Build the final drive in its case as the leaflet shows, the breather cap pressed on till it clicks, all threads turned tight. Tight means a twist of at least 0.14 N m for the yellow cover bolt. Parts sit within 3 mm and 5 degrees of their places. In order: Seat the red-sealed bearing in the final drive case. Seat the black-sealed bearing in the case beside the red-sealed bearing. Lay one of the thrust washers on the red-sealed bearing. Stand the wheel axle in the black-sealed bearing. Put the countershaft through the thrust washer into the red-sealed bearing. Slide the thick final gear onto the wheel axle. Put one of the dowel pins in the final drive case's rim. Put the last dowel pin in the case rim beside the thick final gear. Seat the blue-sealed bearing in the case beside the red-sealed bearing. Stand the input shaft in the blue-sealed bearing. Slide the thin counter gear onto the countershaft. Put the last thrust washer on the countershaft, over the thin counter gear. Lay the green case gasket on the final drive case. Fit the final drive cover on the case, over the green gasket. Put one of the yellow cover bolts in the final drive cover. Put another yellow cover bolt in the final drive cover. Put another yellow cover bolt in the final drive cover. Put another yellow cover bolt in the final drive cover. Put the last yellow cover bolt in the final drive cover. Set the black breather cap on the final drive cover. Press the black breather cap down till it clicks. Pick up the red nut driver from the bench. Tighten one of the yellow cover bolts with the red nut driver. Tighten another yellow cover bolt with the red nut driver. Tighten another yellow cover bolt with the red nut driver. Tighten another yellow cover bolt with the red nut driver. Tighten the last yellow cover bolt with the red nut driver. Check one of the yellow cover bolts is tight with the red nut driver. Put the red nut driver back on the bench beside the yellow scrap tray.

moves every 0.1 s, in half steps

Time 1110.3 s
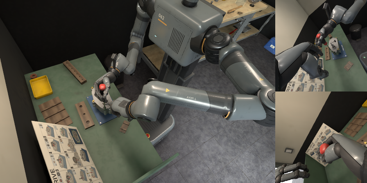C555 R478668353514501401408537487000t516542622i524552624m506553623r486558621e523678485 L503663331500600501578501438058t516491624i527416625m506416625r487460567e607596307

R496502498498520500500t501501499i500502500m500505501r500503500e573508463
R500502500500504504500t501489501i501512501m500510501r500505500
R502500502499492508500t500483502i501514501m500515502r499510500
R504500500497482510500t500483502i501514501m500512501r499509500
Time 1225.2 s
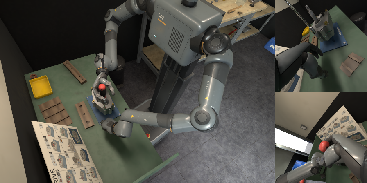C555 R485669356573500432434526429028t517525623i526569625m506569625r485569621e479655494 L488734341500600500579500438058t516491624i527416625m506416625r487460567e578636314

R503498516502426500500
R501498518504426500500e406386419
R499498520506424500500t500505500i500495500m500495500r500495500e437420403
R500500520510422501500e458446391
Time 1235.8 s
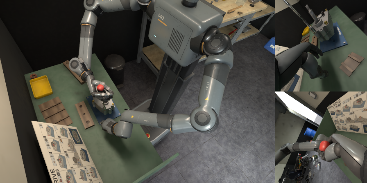C555 R486669362599501485486536408000t519550620i525559626m506549623r486567621e455626473 L488734341500600500579500438058t516491624i527416625m506416625r487460567e578636314

hold
hold
hold
hold
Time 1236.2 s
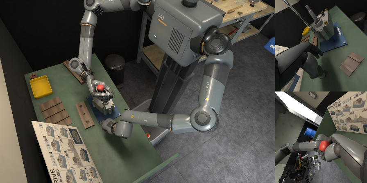C555 R486669362599501485486536408000t519550620i524559626m506549623r486568621e455626473 L488734341500600500579500438058t516491624i527416625m506416625r487460567e578636314

hold
hold
hold
hold
hold
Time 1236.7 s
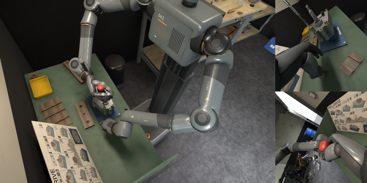C555 R486669362599501485486536408000t519550620i524559626m506549623r486568621e455626473 L488734341500600500579500438058t516491624i527416625m506416625r487460567e578636314

hold
R506498498504518498500e500492520
R508498495504532498500
R506498494504538498500e511504547
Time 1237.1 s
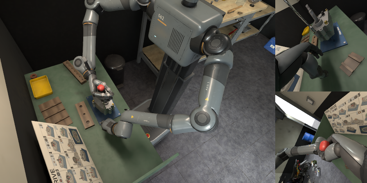C555 R487669360596501471472535411000t519550620i524559626m506549623r486568621e456627477 L488734340500600501579500438058t516491624i527416625m506416625r487460567e578636314

R502498496504536496500
R502498498504524496500
hold
hold
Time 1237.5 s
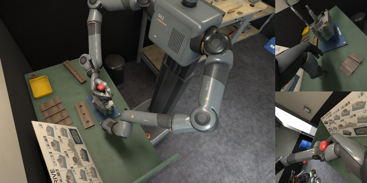C555 R486669359591501458460535415000t519550620i524558626m506549623r486568621e458629483 L488734341500600500579500438058t516491624i527416625m506416625r487460567e578636314

hold
R504498502
hold
hold
hold
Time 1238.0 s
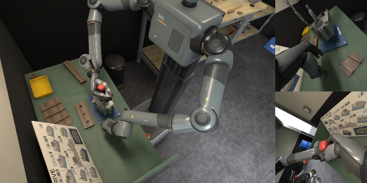C555 R486669359591501458460535415000t519550620i524559626m506549623r486568621e458629483 L488734341500600500579500438058t516491624i527416625m506416625r487460567e578636314

hold
hold
hold
hold
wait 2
